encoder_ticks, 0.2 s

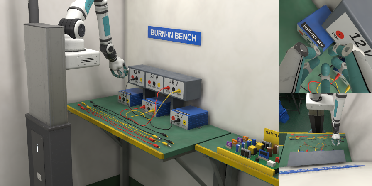R joints -29 41 125 20 -26 100, 562 239 232, 62 17 -77, 3 -98 -19, 26, tips 0 -21 147, 20 -7 146, 12 17 147, -12 17 146, -19 -6 147. Torso joints 902. Base. Camera -895 -1759 752, 60 76 -25, 78 -62 1
1714,2515,3469,2278,1748,3189,26,0,-21,147,20,-7,146,12,17,147,-12,17,146,-19,-6,147,902,0,0,2048

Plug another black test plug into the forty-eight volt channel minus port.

1716,2525,3479,2121,1732,3252,26,0,-21,147,21,-7,147,12,16,146,-13,17,147,-20,-6,147,902,0,0,2048
